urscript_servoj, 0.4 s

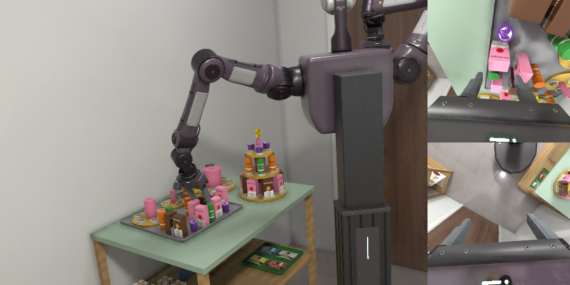R joints -5 144 36 116 -78 58 144, 375 -237 522, 0 0 -100, 0 100 0, 110. L joints 50 127 -121 103 -9 31 36, 93 560 121, 34 -23 -91, 57 82 0, 62. Torso joints 838. Base. Camera -1534 467 730, 97 1 -23, -1 -99 -10
servoj([-0.0931, 2.5155, 0.6345, 2.0258, -1.3622, 1.0048, 2.5146]) # right
rq_move(0) # right
servoj([0.8706, 2.2100, -2.1144, 1.7893, -0.1549, 0.5444, 0.6274]) # left
rq_move(112) # left
set_torso([0.838])
set_base([0.000, 0.000, 0.0000])

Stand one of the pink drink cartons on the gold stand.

servoj([0.8371, 2.2106, -2.0745, 1.8267, -0.1874, 0.4691, 0.6345]) # left
set_base([0.000, 0.000, -0.0004])
